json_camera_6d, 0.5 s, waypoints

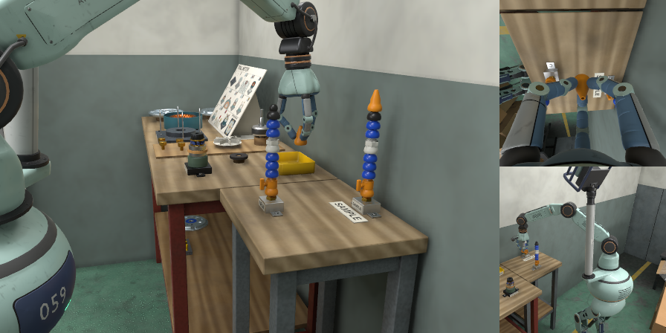R 120 -78 997, 7 96 26, 96 0 -28, 17, tips 0 -17 145, 14 8 146, -15 8 146. Base. Camera 1162, 1 -96 -28
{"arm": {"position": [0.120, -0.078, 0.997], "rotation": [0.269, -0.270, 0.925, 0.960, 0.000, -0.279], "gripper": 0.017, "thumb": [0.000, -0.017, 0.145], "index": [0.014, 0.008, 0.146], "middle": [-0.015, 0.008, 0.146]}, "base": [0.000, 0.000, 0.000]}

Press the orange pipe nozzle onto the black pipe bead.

{"arm": {"position": [0.084, -0.163, 0.925], "rotation": [0.269, -0.267, 0.926, 0.960, 0.001, -0.278], "gripper": 0.002, "thumb": [0.000, -0.009, 0.141], "index": [0.002, 0.001, 0.139], "middle": [-0.002, 0.001, 0.139]}, "base": [0.000, 0.000, 0.000]}
